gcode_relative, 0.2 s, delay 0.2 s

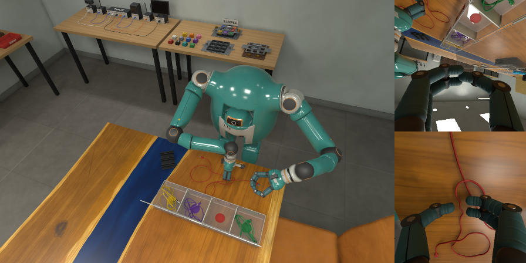R 313 23 778, 6 1 -100, 100 6 6, 18, tips 0 -18 130, 12 17 131, -12 17 131. L 475 168 1014, 32 -79 -53, 88 45 -14, 0, tips 0 6 129, 12 -3 130, -12 -3 130. Base. Camera 1058 188 2017, -60 -28 -75, -37 93 -4

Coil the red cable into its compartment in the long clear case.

T1 G91 G1 X0.1 Y-0.1 Z-3.1 A-0.1 B0.0 C1.5 S18.7
